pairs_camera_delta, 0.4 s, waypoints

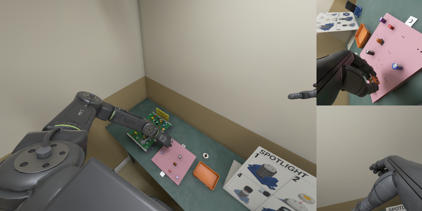R 351 -33 273, -27 -3 96, 93 -25 26, 81, tips 13 -10 103, 18 89 104, 3 90 105, -11 90 102, -24 88 86. L 47 240 724, 18 44 88, -83 -41 38, 12, tips 12 -25 105, 20 -50 106, 6 -51 105, -9 -35 50, -18 -34 45. Base. Camera 757, 0 -69 -72

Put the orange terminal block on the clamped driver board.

R: position x=+0 y=+0 z=+0 rotation rx=+0.1 ry=-0.3 rz=-0.5 | L: position x=-35 y=+2 z=-5 rotation rx=-0.8 ry=-17.5 rz=-19.4 grip=-12 thumb thumb_x=+2 thumb_y=-8 thumb_z=-3 index index_x=-1 index_y=+4 index_z=-1 middle middle_x=+0 middle_y=+4 middle_z=-1 ring ring_x=+0 ring_y=-1 ring_z=-1 little little_x=+0 little_y=+0 little_z=-1 | base forward=+0 left=+0 turn_left=+0.0
